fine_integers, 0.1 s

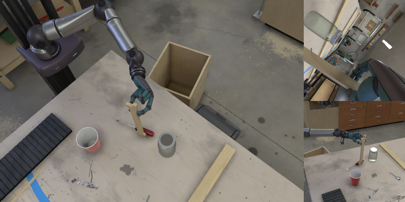R 729 10 1129, 26 -96 -5, 96 26 0, 22, tips 16 28 124, 24 64 125, 7 64 125, -10 43 56, -22 41 51. Camera 1125 -247 2033, -36 32 -88, 74 68 -6
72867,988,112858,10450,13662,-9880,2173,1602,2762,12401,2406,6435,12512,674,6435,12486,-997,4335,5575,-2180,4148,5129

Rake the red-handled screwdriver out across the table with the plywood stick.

71750,5402,112886,10898,13418,-10304,678,1815,5622,11304,2115,4979,12022,535,4991,11925,-1010,4363,5550,-2115,4061,5210
